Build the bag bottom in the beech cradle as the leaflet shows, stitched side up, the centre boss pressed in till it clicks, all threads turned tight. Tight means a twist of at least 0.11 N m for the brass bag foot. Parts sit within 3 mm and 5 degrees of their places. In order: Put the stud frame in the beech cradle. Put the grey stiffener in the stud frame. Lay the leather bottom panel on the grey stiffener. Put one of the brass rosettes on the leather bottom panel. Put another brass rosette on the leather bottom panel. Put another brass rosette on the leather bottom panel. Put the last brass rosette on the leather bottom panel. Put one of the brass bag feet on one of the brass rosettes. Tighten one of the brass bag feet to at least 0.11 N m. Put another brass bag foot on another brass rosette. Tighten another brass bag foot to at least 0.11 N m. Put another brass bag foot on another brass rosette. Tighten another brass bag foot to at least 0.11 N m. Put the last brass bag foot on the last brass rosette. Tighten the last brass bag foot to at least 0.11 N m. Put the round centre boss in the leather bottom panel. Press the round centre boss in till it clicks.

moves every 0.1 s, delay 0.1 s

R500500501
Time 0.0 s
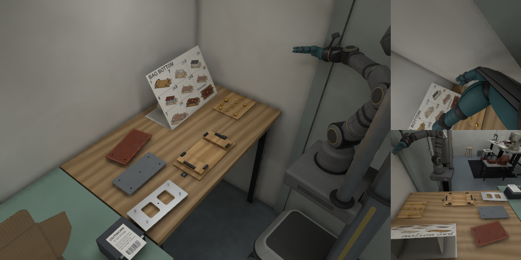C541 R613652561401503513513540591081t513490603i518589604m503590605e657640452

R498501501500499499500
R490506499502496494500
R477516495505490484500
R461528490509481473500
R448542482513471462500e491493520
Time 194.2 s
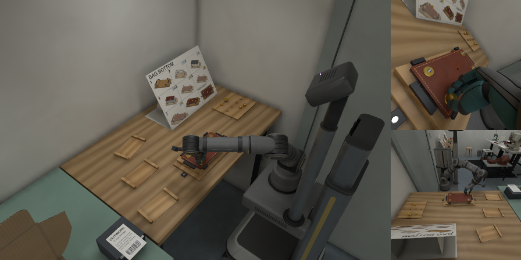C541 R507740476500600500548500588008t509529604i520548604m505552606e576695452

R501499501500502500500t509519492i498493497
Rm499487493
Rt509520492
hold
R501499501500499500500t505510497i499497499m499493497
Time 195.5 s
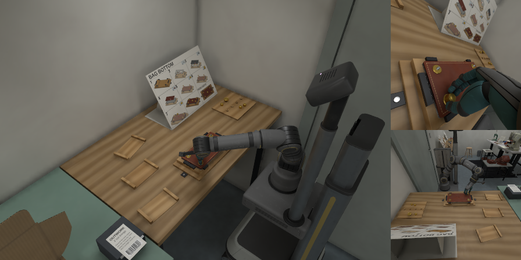C541 R507740476500600500504500600017t509525604i521552605m506557606e585689455

R500500500500441500500t501499500i500501500m500499500
R500501499500451500500t502499500i499502500
R500501499500469500500
Ri500502501
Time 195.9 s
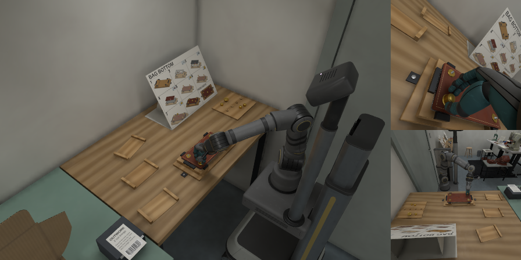C541 R507740476500600500450500586019t510524604i521553605m506556606e598679474

Rt501500501
R500500501t501500500
hold
Rt501504500i499497500m500496500
Rt501505500i499494500m500494500
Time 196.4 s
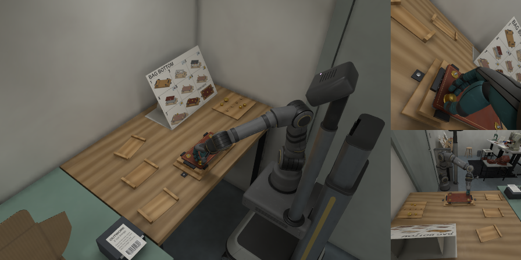C541 R507740475500600500439500580020t512523604i521555606m506556606e599678479

R500499502500502500500
R500499502500504500500t500505500i500494500m499499500
R500500501500506500500t500499500i500494500
R500500501500509500500i500494500
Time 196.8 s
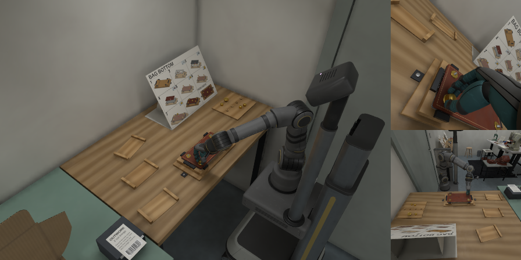C541 R507740475500600500441500581013t513526605i520550606m506553606e599678478

R500500501500513500500t501509497i499496498m500494497
R501499501500524500500t502518494i498494496m500490496
R501499501500536500500t502515495i499496497m500493497e480515454
R500499501500543500500t502516495i499494497m500492497
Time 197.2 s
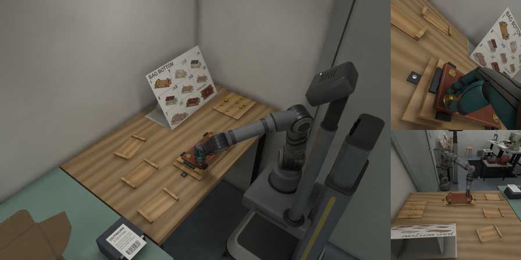C541 R507740475500600500453500588010t512527604i520547605m505552605e598680471

R500500501499545500500t503517494i498493497m499491496
R500500501499545500500t504519493i498492497m499489496
R501500501500545500500t504520492m499488495e462527475
R502499501500545500500t505520492i498493497m499487494
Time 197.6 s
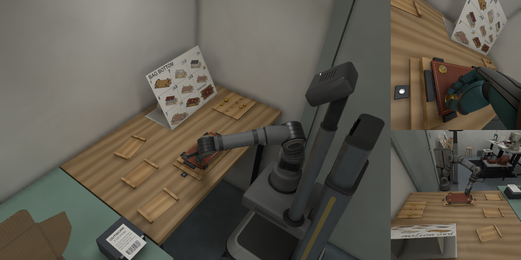C541 R507740475499600500500500600007t511529604i520545604m505553606e588687456

R502500501500543499500m499486494
R503500501499531499500t508520492i498495498
R503500500499518499500
hold
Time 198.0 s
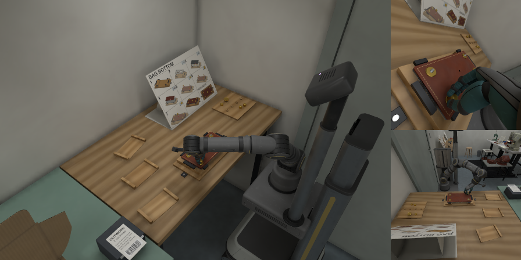C541 R506740476500600501546500589006t509529604i519543603m506553606e576696451

hold
Rt509521492i499497499m499486494
hold
R501499500500500500500
Rt509521492m499484493
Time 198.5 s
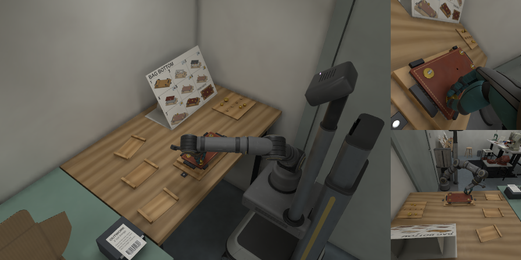C541 R506740476500600500551500586006t509529604i519543604m506553606e574697451

hold
Rt498515493i499494497m498486494
Rt496510495m498489495
hold
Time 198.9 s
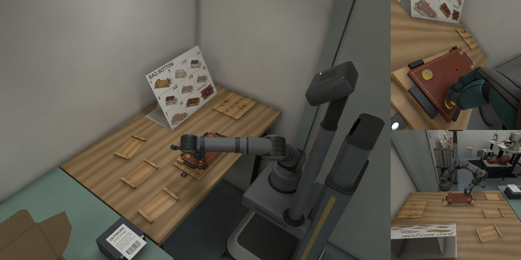C541 R506740477500600501551499586000t520541601i519545605m506550605e574697451

Rt496508495
Rt495501498i499496498m499493497
Rt494488502i500506500m499502499
Rt493477503i501514501m500509500
Rt493476504i501514501m500510500
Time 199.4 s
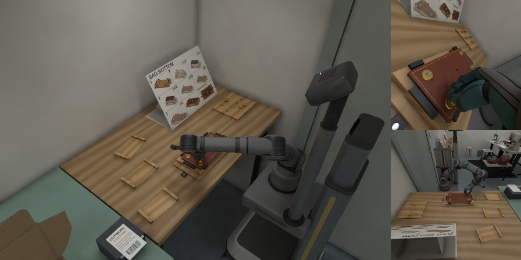C541 R506740477500600501551499586000t519539599i520549605m505551605e574697451

Rt492474505i500510501m500509501
Rt495486502m500504500
Rt499497501i499500500m500501500
Rt501503500
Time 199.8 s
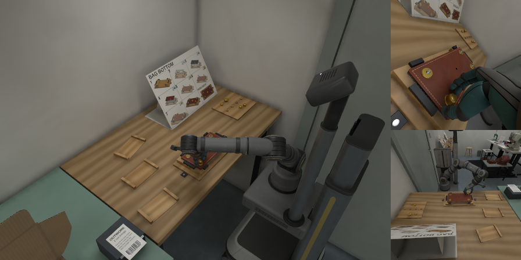C541 R507740476500600500551500586035t511514604i520562606m505561605e574697451

R502494501
R503487501t501503500
R505482508499497500500i500499499
R506480517499494500500
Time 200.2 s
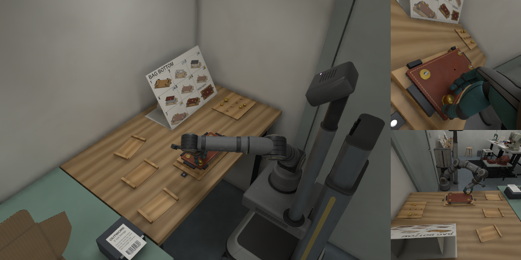C541 R507738476500600500551500586031t512517604i520561606m505560605e574697452

R510483535500489500500t500501500
R513488550500484500500e527474520
R516494562500481500500e533470528
R518498567500478500500
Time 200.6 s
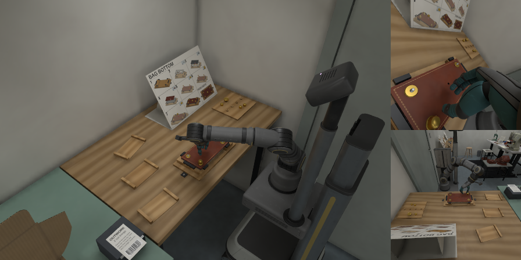C541 R510733487500600500539500592029t513518604i520560605m505560605e579691455

R519500570501477500500
R519501571501477500500
R519502571501477500500e538479564
R519503571500477500500e540485587
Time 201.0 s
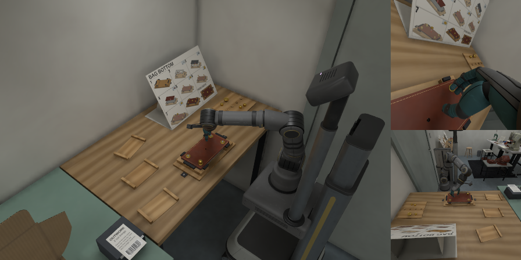C541 R516732509500600500515500599029t513518604i520560605m505560605e591682467

R518504571500477500500
R518503571500477500500
R517502570501477501500
R518501570501478501500
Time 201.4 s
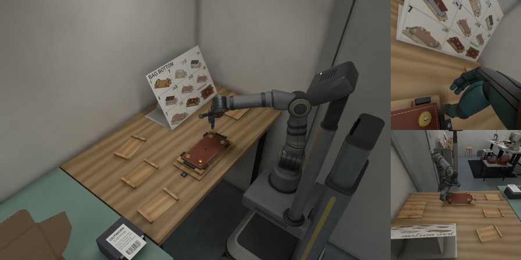C541 R522733530501600499492501600029t513518604i520560605m505560605e604679495

R519501570501478501500
R519501571500478500500
R519502571500478500500
R519503571500477500500
